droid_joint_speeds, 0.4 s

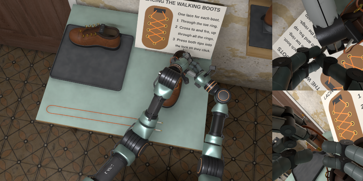R joints 62 -5 41 80 -58 55, 795 22 959, 48 88 1, 67 -36 -64, 12, tips 0 -15 130, 12 14 131, -12 14 131. L joints 68 -21 63 -11 -78 -37, 796 28 1000, 79 -15 -60, -34 70 -63, 0, tips 0 5 146, 12 -3 148, -12 -3 146. Torso joints 489. Base. Camera 147 57 2144, 35 11 -93, 31 -95 1

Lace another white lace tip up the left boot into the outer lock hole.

[0.06, -0.02, -0.12, 0.04, 0.02, -0.09, 0.91, 0.000, 0.000, 0.000, 0.000, 0.000, 0.000, 0.000, 0.000, 0.000, 0.00, 0.00, 0.00, 0.00, 0.00, 0.00, 1.00, 0.000, 0.000, 0.000, 0.000, 0.000, 0.000, 0.000, 0.000, 0.000, 0.000, 0.000, 0.000, 0.000]
